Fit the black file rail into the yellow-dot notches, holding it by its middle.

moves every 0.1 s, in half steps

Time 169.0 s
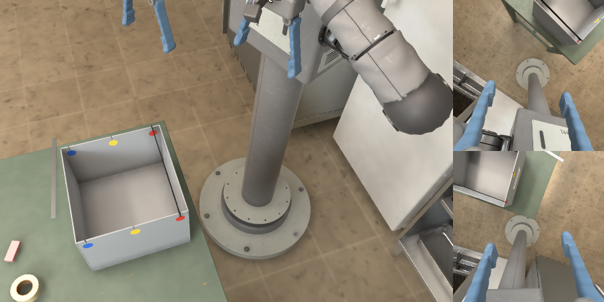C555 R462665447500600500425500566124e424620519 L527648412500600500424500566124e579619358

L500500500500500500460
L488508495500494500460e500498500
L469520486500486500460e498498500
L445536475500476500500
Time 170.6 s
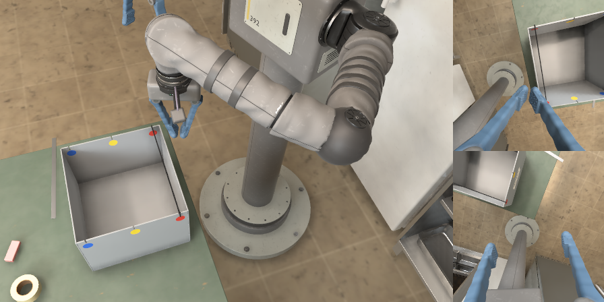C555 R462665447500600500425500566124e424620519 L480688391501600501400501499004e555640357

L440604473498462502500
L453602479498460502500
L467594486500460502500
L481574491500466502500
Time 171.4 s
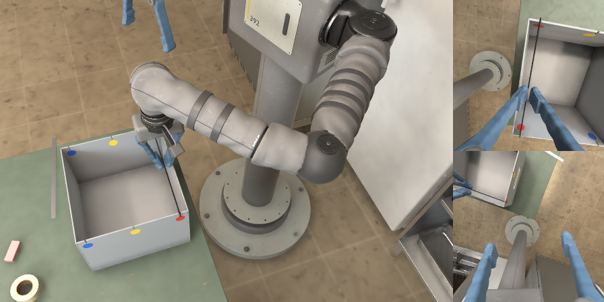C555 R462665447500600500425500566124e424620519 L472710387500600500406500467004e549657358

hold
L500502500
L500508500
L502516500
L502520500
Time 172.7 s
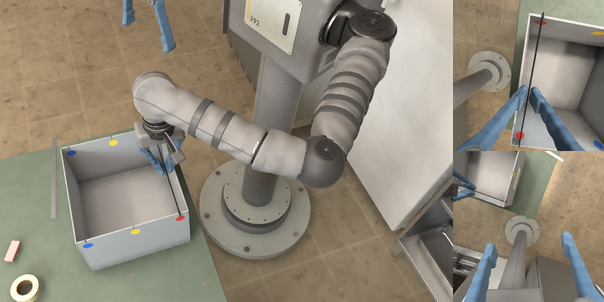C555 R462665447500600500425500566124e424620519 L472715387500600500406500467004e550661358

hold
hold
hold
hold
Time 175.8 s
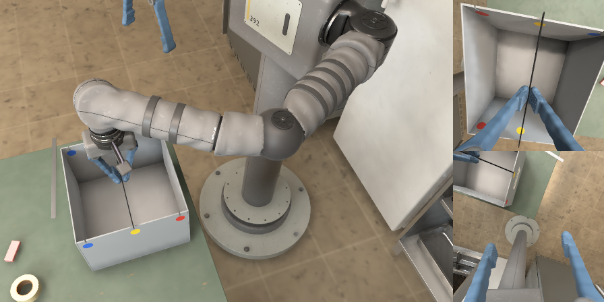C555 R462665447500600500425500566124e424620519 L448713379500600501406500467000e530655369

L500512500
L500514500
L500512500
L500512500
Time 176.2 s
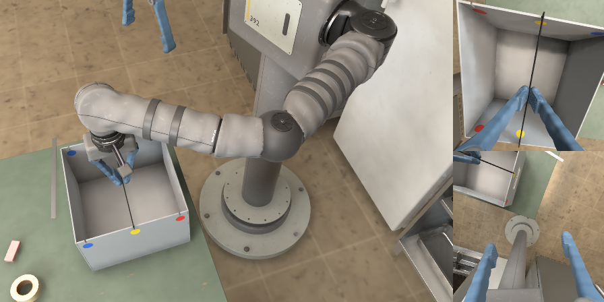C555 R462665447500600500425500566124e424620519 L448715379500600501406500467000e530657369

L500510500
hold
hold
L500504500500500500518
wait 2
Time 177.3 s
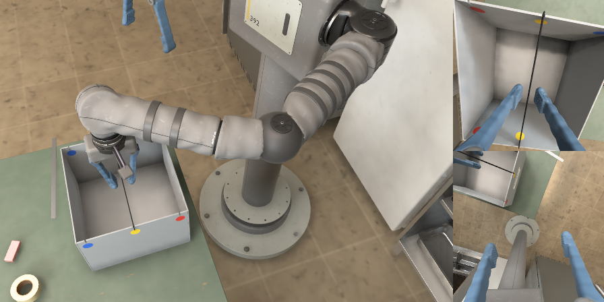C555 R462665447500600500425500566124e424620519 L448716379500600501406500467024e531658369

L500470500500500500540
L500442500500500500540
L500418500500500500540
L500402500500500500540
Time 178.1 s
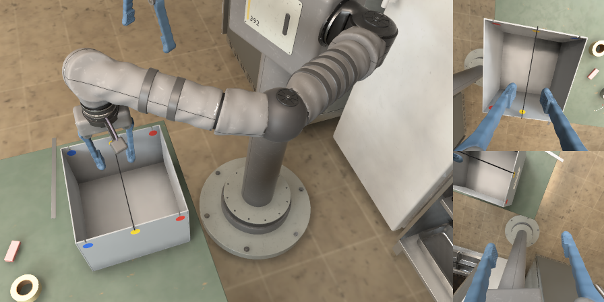C555 R462665447500600500425500566124e424620519 L448693379500600501406500467061e530643371

L500484500500500498540
L500494500500500500540
L500500500500500500540
L500500500500500500540
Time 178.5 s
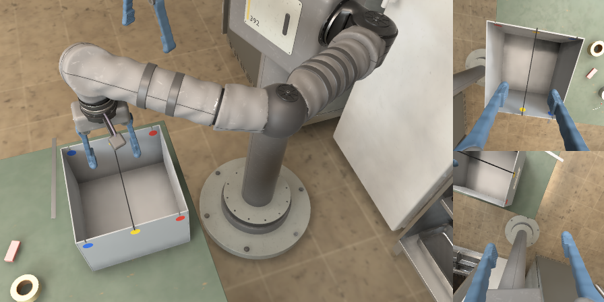C555 R462665447500600500425500566124e424620519 L448691379500600501406500467077e530642372

L500502500500500500534
L500500500
hold
hold
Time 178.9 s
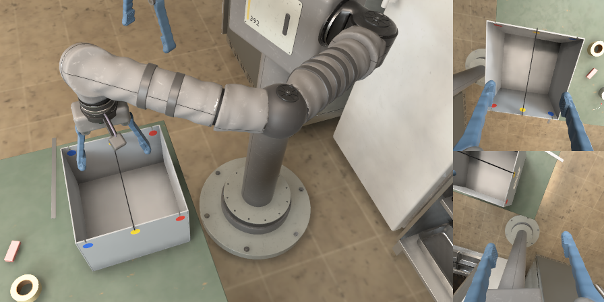C555 R462665447500600500425500566124e424620519 L448691379500600501406500467124e530642372

hold
hold
hold
hold
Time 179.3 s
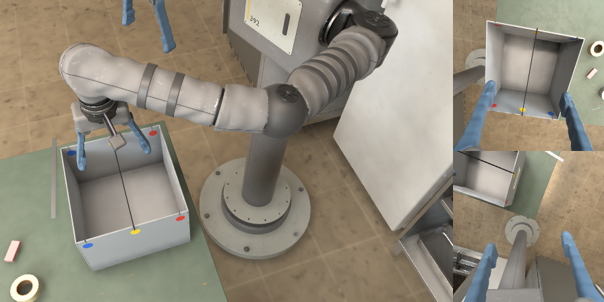C555 R462665447500600500425500566124e424620519 L448691379500600501406500467124e530642372

hold
hold
hold
hold
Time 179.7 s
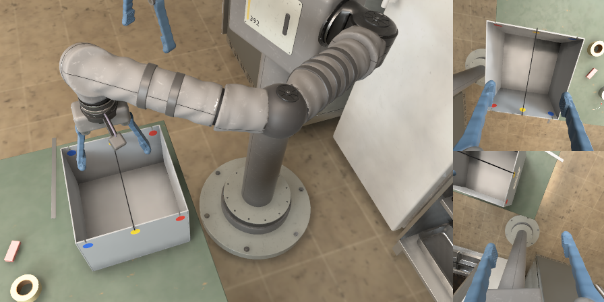C555 R462665447500600500425500566124e424620519 L448691379500600501406500467124e530642372

done
